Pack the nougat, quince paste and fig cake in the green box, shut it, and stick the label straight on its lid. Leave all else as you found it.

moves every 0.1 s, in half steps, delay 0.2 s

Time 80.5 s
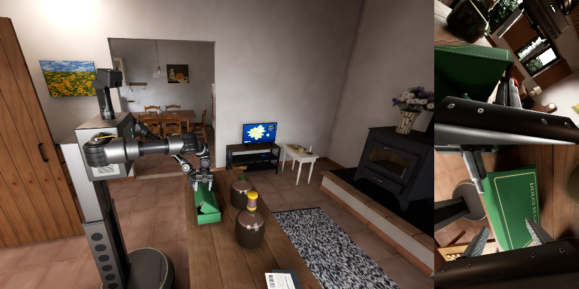C522 R475687510490599498597510521080e463584461 L462698521521500402421441483002e397643592

Re498508506 L502500499502500494500
hold
hold
hold
hold
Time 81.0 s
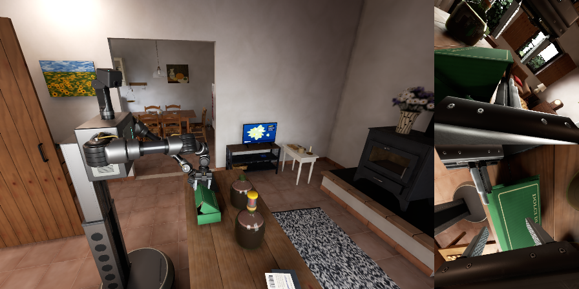C522 R474687511490599498597510521080e461586463 L462698521521501402419444483002e397643591

R499514502500502500488
R501528502
R499534502498502499500
R500528500499502498500
R498524501501502498500
R498520499 L498500499499500498513
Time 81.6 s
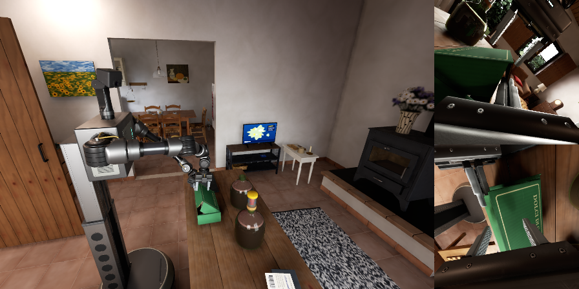C522 R474692512490599498598510519068e459591465 L462698521521501402419444482002e397643591

R498512499
R500504500
hold
L501500502500500500505
L502498515500502500500
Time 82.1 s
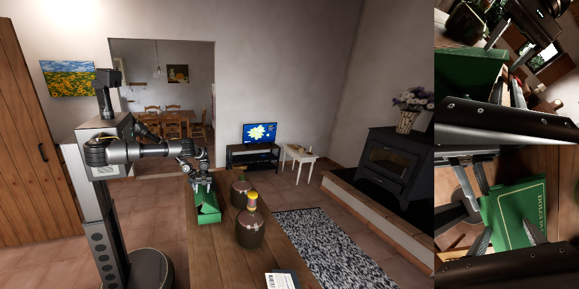C522 R474696512491600498598510519068e459593465 L462698521521500402419444483015e397644591

L499496531500504500500
L494498548
L490500555502502501540
L495504544511500497540
L505508525521500494540
